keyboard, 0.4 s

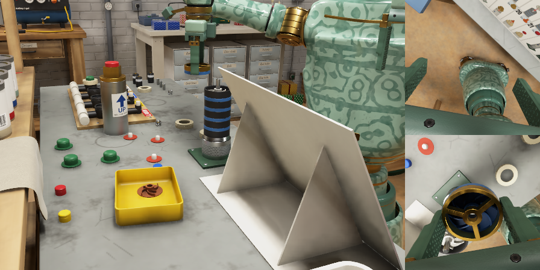R -11 201 1026, -1 100 0, 15 0 99, 67. L 365 125 658, 0 100 0, -76 0 65, 110. Base. Camera 430, 1 36 93, 100 -1 0

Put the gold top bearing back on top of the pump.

R> d38 r34 s48 x10
